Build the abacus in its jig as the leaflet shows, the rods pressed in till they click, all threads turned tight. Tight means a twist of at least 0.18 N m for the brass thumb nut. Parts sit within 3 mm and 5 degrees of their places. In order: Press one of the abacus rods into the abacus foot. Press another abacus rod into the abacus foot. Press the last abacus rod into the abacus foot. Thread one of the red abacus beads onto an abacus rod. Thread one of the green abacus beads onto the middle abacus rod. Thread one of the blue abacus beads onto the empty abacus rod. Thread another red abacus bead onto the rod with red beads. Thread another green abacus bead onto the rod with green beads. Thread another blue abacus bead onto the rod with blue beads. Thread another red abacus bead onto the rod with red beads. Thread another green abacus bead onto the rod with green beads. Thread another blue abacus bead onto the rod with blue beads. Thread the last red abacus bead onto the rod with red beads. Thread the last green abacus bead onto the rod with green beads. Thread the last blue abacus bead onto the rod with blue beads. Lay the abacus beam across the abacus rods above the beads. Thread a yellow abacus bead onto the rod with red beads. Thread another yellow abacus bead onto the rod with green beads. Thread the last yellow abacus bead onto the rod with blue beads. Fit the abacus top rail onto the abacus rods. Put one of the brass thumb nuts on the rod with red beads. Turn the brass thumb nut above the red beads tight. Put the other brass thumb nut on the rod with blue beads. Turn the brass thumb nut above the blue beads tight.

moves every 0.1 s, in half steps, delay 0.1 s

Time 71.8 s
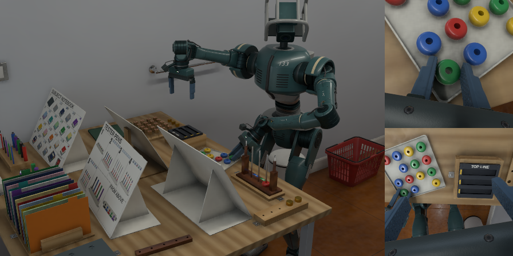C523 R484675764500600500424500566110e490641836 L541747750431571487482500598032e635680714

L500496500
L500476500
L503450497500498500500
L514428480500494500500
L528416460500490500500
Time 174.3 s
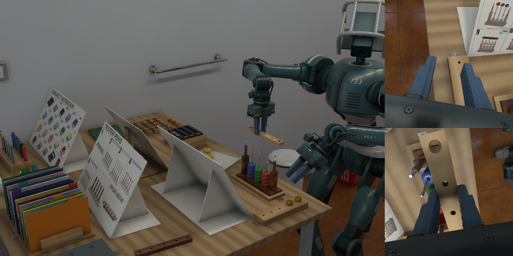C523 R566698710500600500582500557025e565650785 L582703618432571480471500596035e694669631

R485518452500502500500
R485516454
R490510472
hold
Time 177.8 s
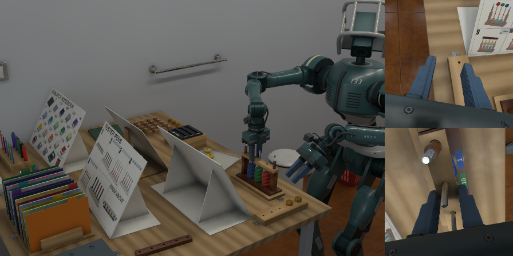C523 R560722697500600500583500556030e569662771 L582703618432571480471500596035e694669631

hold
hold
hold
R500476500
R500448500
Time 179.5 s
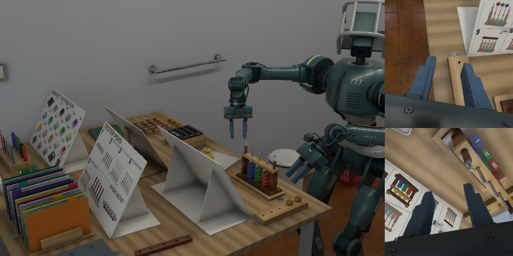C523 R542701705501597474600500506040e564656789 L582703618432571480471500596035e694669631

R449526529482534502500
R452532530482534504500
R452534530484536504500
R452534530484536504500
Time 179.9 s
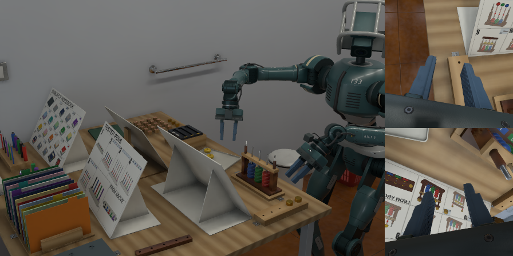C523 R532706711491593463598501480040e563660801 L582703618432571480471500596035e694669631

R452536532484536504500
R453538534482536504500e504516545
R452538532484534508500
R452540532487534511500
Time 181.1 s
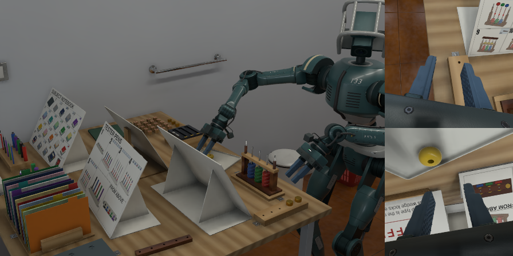C523 R503732733443573462556500417040e566675820 L582703618432571480471500596035e694669631

R487512511
hold
hold
R500502500
R500504500
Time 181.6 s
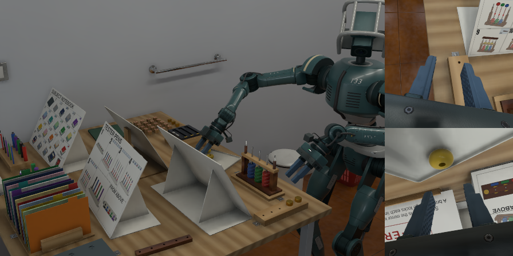C523 R501734735440571463552500414040e566677820 L582703618432571480471500596035e694669631

R503520501500502500500
R503536501
R503542501
R501538502e499510492
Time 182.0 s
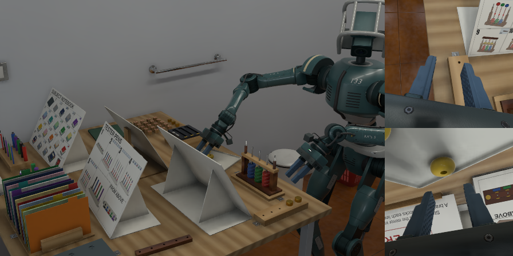C523 R501738735439571464551500414040e567678820 L582703618432571480471500596035e694669631

R501532502
R501526502
R500518500
hold
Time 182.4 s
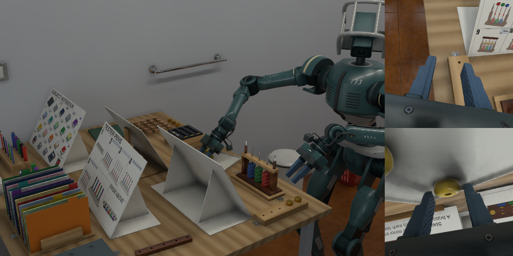C523 R501745735439571464551500414040e567681818 L582703618432571480471500596035e694669631

hold
R503500501502500499485
hold
R500500500
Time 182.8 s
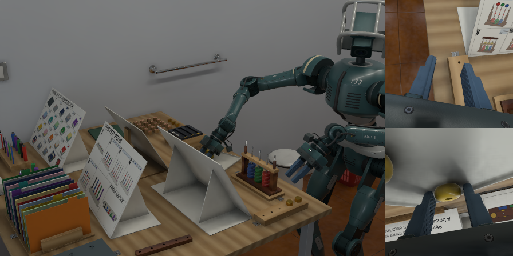C523 R501745735439571464551500414034e567681818 L582703618432571480471500596035e694669631

hold
hold
hold
R500476500
R503450497
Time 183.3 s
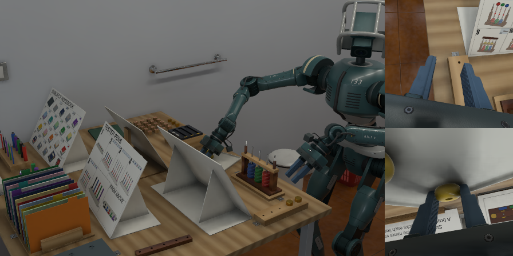C523 R501745735439571464551500414030e567681818 L582703618432571480471500596035e694669631

R517428483500498500500
R534420466500496500500
R550420450500496500500
R558426443500496500500e491470480
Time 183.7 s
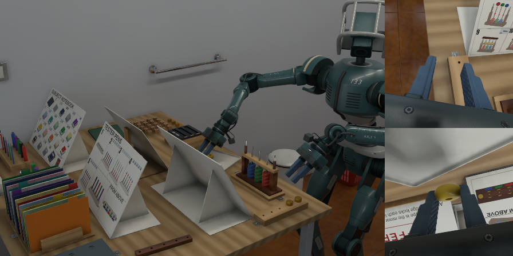C523 R506730731440571463552500415030e566675819 L582703618432571480471500596035e694669631

R565432438500494500500
R566432436500494500500
R570440434500494500500
R571444432500492500500
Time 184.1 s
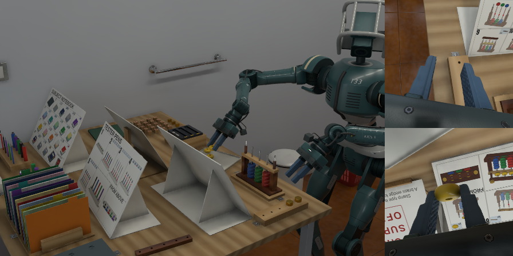C523 R520716718441571461556500417030e564670812 L582703618432571480471500596035e694669631

R575454432500492500500
R579458431500492500500e495480440
R583466431500494500500
R587470434500494500500
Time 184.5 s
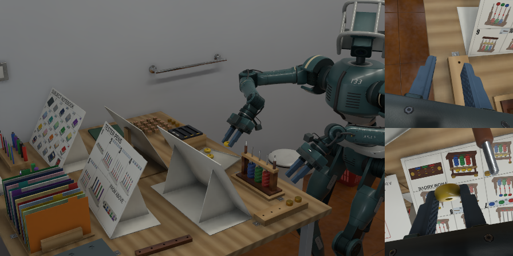C523 R534707705443571458560500420030e563668803 L582703618432571480471500596035e694669631

R590478437500494500500
R593482439500494500500
R593486440500494500500
R589486442
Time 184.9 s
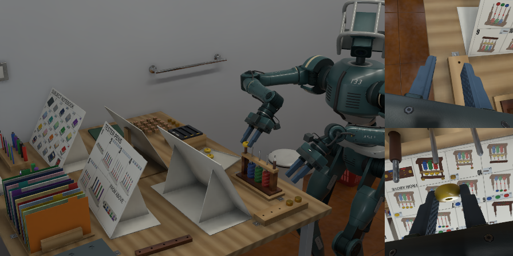C523 R552702692445571456563500422030e564667789 L582703618432571480471500596035e694669631

R574488452500496500500e517488436
R553492466
R528496483
R511500494
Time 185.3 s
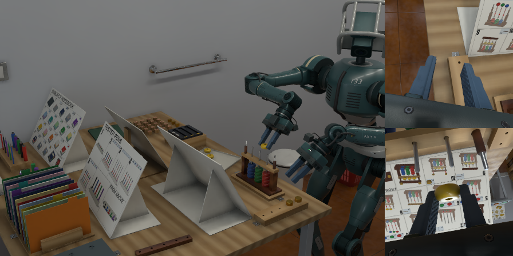C523 R568700682446570454565501424030e567665776 L582703618432571480471500596035e694669631

hold
hold
R500508500499498498500
R500518500
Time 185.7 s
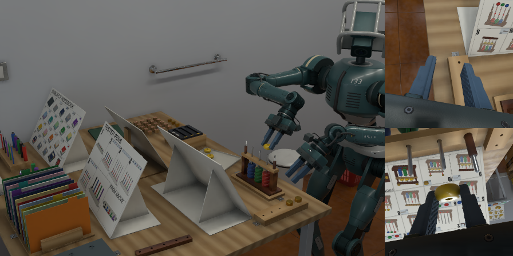C523 R569700681446571454565500424030e568665774 L582703618432571480471500596035e694669631

R500524500
R502524499
R502522499
R500522500500498500500
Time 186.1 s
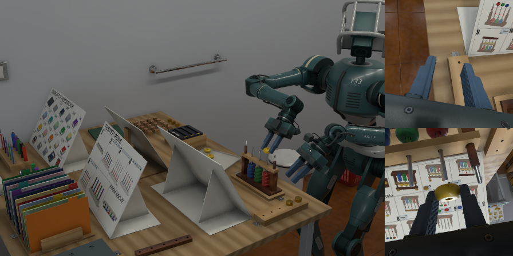C523 R569705681447571454566500425030e568667775 L582703618432571480471500596035e694669631

R500522500
R500524500
R500532500
R500538500
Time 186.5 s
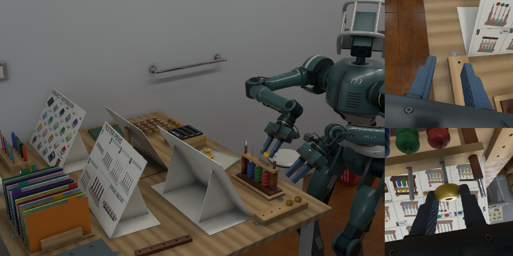C523 R569710681447571453566500425030e568671775 L582703618432571480471500596035e694669631

R500538500
R502534499500500500510
R500522500500500500505
hold
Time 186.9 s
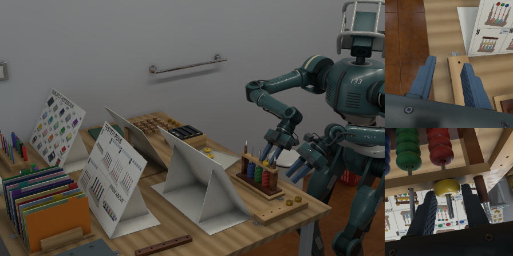C523 R569717681447571453566500425034e569674775 L582703618432571480471500596035e694669631

hold
hold
hold
R516490515
R531480533
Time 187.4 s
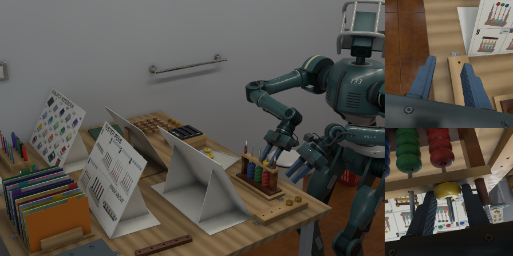C523 R570717682447571453566500425035e568674776 L582703618432571480471500596035e694669631

R530474559
R513476583e480480561
R484484597500502500500
R460494602501502502505
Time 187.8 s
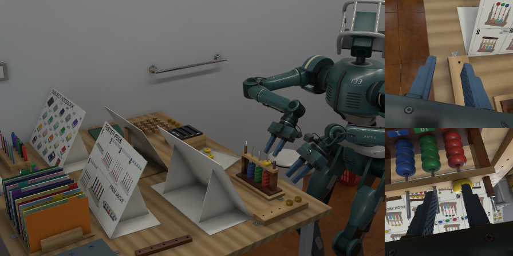C523 R573712697447571453566499425035e565671788 L582703618432571480471500596035e694669631

R443504600
R434510594
R425516587e508492616
R421520582e515488612
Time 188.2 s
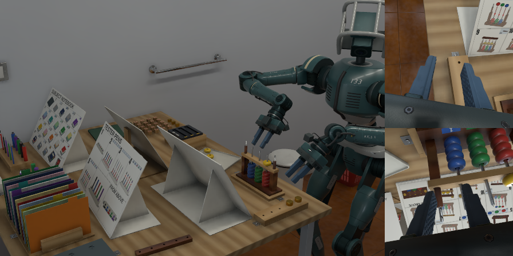C523 R560714716447571453566500425040e564671813 L582703618432571480471500596035e694669631

R417524577
R417528575
R416532573500502500500
R415534569
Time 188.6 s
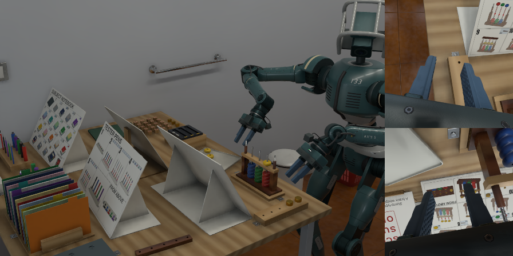C523 R545718730447571453566500425040e568670828 L582703618432571480471500596035e694669631

R414538568
R415542565e521496541
R418546562e515492529
R421542557
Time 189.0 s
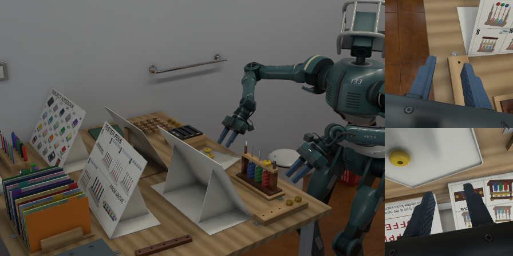C523 R525728746446571454565500424040e574669841 L582703618432571480471500596035e694669631

R432536548500502500500
R452528537
R475516520
R490506508
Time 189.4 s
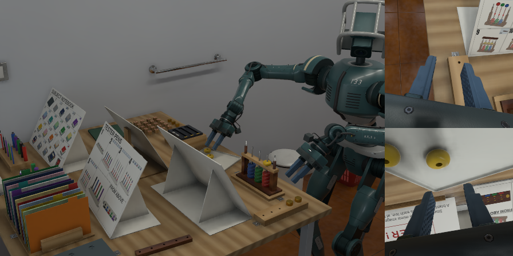C523 R515734754446571454565500424040e575669843 L582703618432571480471500596035e694669631

hold
hold
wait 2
R502518499
R502536499
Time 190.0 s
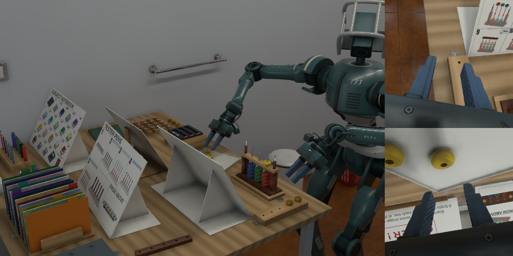C523 R515734754446571454565500424040e574670843 L582703618432571480471500596035e694669631

R502544499
R502536499
R500532500
R501528502
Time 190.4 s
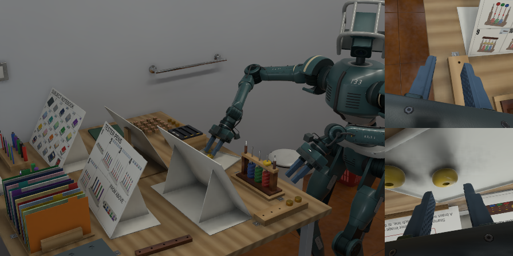C523 R515742754446571454565500424040e574673841 L582703618432571480471500596035e694669631

R500518500
hold
hold
R500500500502500499485
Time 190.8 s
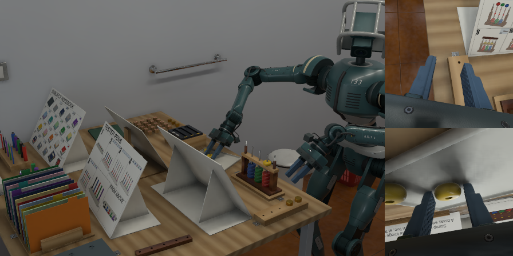C523 R515745754446571454565500424040e574674840 L582703618432571480471500596035e694669631

hold
hold
hold
hold
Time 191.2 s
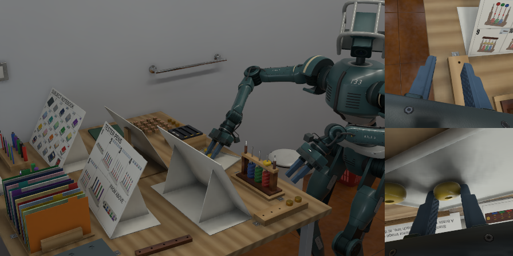C523 R515745754446571455565500424030e574674840 L582703618432571480471500596035e694669631

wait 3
R500476500
R503452497
R507430478
R513424455e488476485
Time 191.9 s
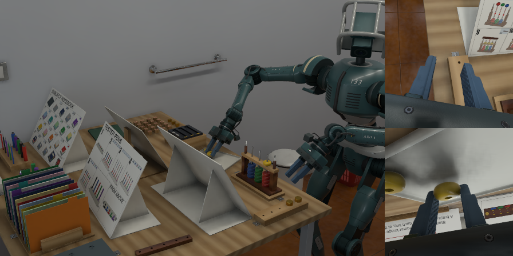C523 R515741753446571455565501424030e574673841 L582703618432571480471500596035e694669631

R520426433500502500500e479480467
R525432423500504500500e475486454
R529436415e472492442
R530436412500502500500e472488436
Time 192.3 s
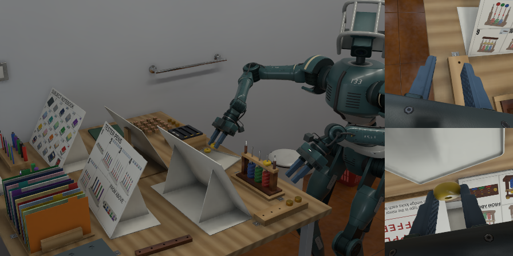C523 R519726741445571455564500423030e571669836 L582703618432571480471500596035e694669631

R532440414500504500500e474488429
R536444412e476486422
R541452415500504500500e479486420
R548456415500504500500e484488414
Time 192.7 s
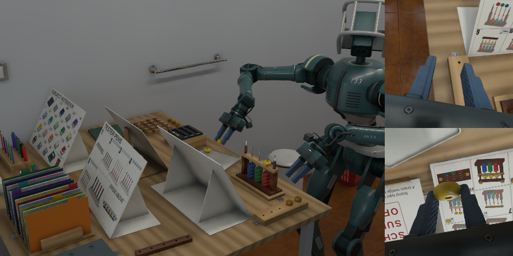C523 R525713723444571457562500421030e565666821 L582703618432571480471500596035e694669631

R556460416500504500500e489490417
R564466419500504500500e493488417
R576478428500504500500e499490415
R586486437500504500500e503490420
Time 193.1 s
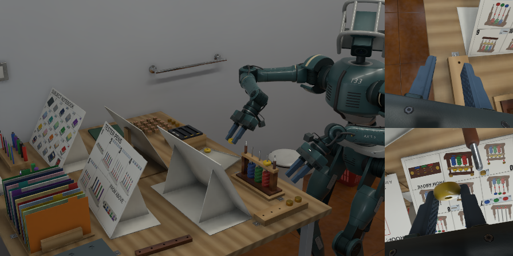C523 R539704704443571459559500419030e563663799 L582703618432571480471500596035e694669631

R591490446e508496423
R592496454500504500500e511500426
R576496464
R558500472
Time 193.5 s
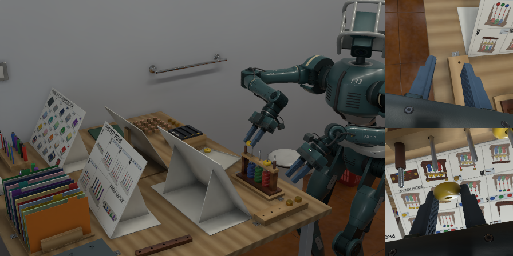C523 R555702694442571460557500418030e564663788 L582703618432571480471500596035e694669631

R529500485
hold
hold
hold
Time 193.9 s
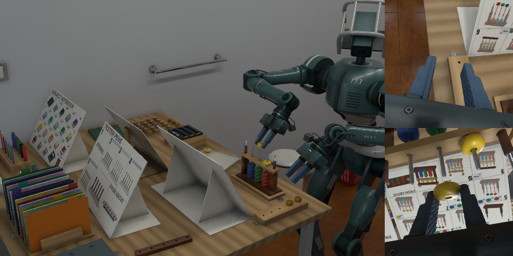C523 R563702690442571460557500418030e565663781 L582703618432571480471500596035e694669631

R496510499
R493520498500502500500
R493526498
R499522498
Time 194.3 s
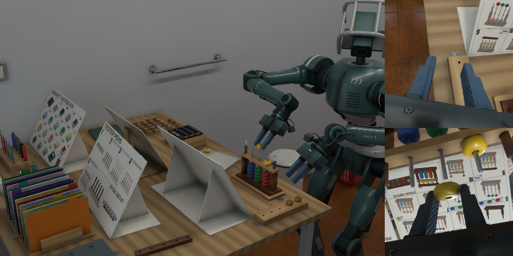C523 R562705690442571461556500417030e566665781 L582703618432571480471500596035e694669631

R499520498
R500522500
R500530500
R500536500
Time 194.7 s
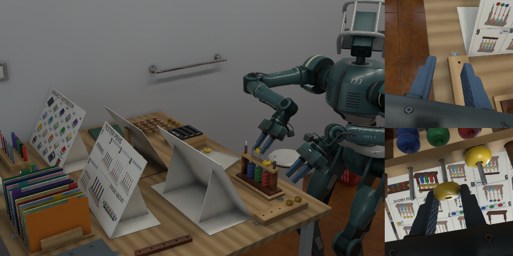C523 R562710690442571461556500417030e566667781 L582703618432571480471500596035e694669631

R500536500
R500532500500500500510
R500518500500500500505
hold
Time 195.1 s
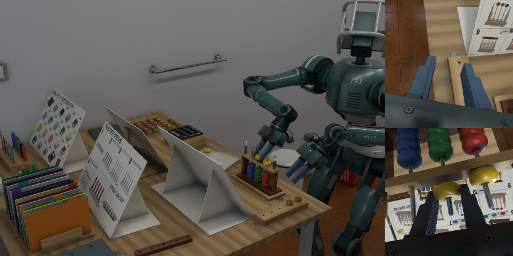C523 R562716690441571461556500417033e566670781 L582703618432571480471500596035e694669631

R500500500
hold
hold
R519490512
R536480529
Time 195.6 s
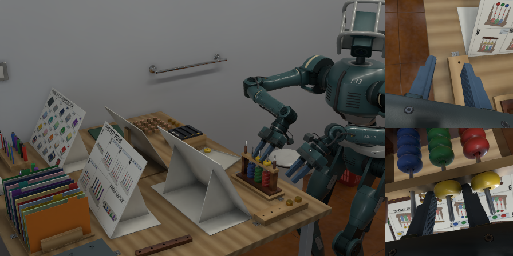C523 R562717690441571461556500417035e566671781 L582703618432571480471500596035e694669631

R534474558498504501500e490482531
R516476584500510500500
R487486598500516500500
R461496604500520500500
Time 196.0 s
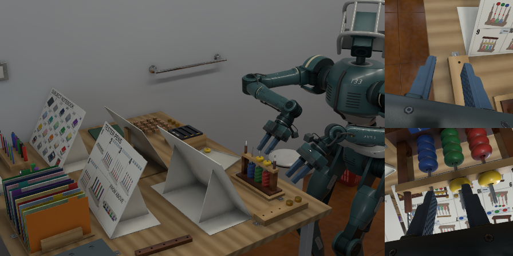C523 R567712703440571463553500415035e564668791 L582703618432571480471500596035e694669631

R445506605502522499500
R438510604502522499500
R431514597500520500500e507494595
R425518593500520500500
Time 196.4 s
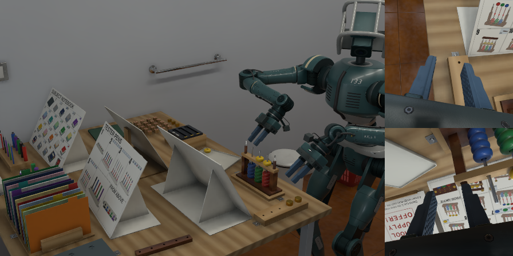C523 R558713722436571471541500409035e563668806 L582703618432571480471500596035e694669631

R421524588500520500500
R420528584502520499500
R421530582502520499500
R421534582500520500500e521498558
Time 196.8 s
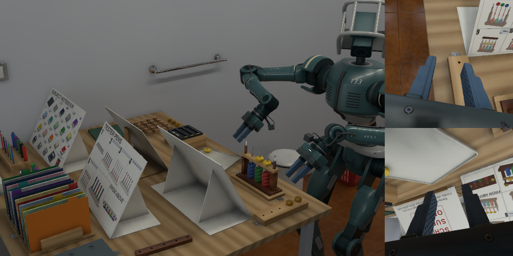C523 R540718743432571482526500403035e567668828 L582703618432571480471500596035e694669631

R423540581500518500500
R424540577501518502500
R423544575500520500500
R426544572500518500500
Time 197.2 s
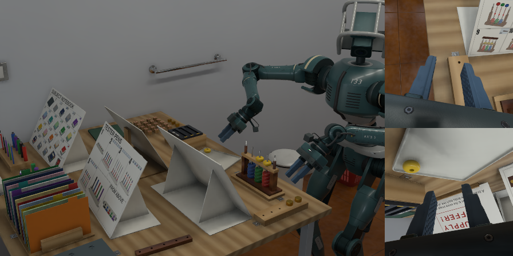C523 R526725757430571490514500401035e571669836 L582703618432571480471500596035e694669631

R438538559500516500500
R454528544500512500500
R477514523
hold
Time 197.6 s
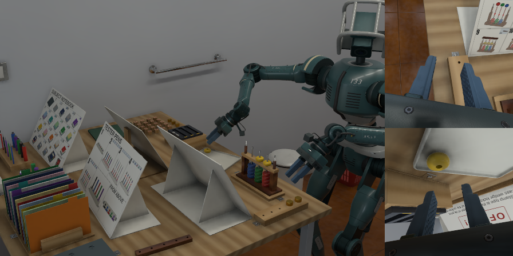C523 R513733770430571498503500400035e573670839 L582703618432571480471500596035e694669631

R500500500
hold
hold
hold
R499518498501498502500e498502494
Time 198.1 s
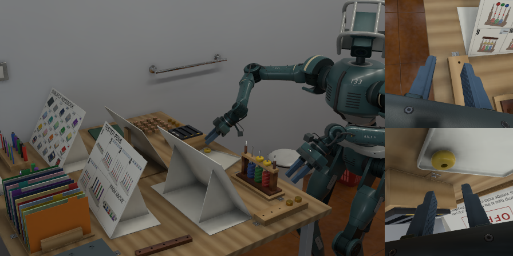C523 R512734771430571498502500400035e573671840 L582703618432571480471500596035e694669631

R499536498501496502500e498506494
R501544497500494500500e497510492
R502540499e498510494
R500532500
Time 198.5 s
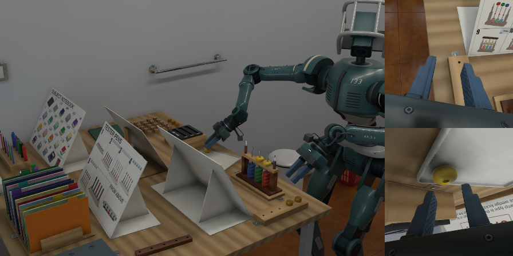C523 R512741771429571496505500400035e572672838 L582703618432571480471500596035e694669631

R500528500
R502518499
R500508500
hold
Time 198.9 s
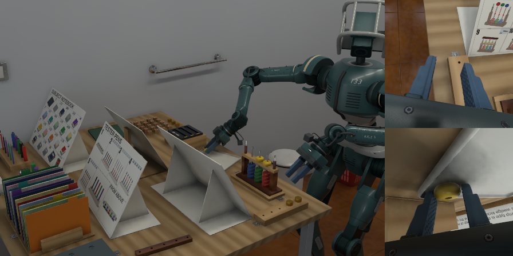C523 R512745771429571496506500400035e572674837 L582703618432571480471500596035e694669631

R500500500500500500490
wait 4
R500500500500500500493
hold
hold
R500476500
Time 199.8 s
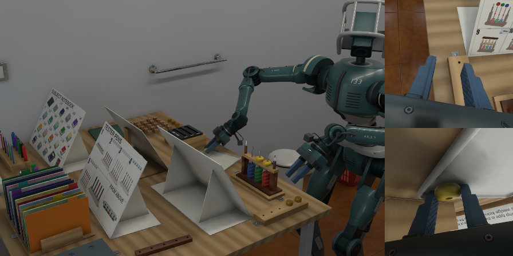C523 R512745771429571496506500400031e572674837 L582703618432571480471500596035e694669631

R503450497
R512424481500496500500
R524414459500494500500
R534412443500492500500
